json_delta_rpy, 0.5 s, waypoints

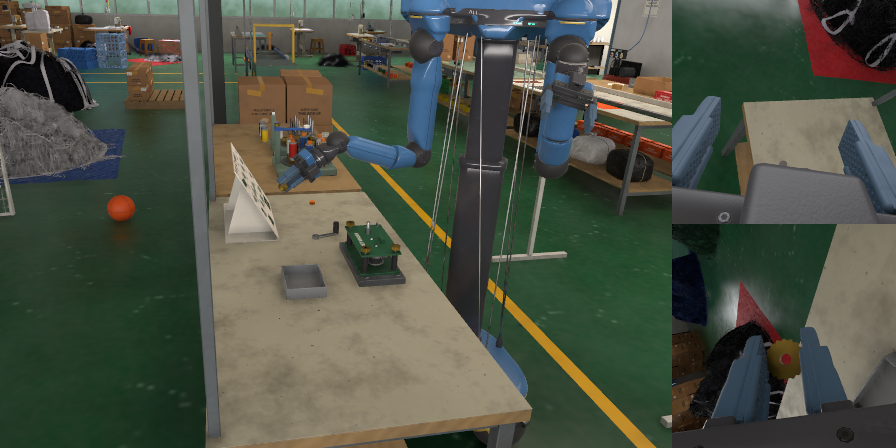R 428 -574 1069, 59 -60 -54, -53 21 -82, 26. L 601 214 1377, 84 0 -54, 16 -95 25, 94. Base. Camera 2001 110 1621, -88 -28 -37, -32 95 3

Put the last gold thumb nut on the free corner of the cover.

{"right": {"position": {"x": -0.3, "y": 0.0, "z": 0.8}, "grip": 0.00}, "left": {"position": {"x": -0.4, "y": 0.0, "z": 0.7}}, "base": {"forward": 0.0, "left": 0.0, "turn_left": -3.9}}
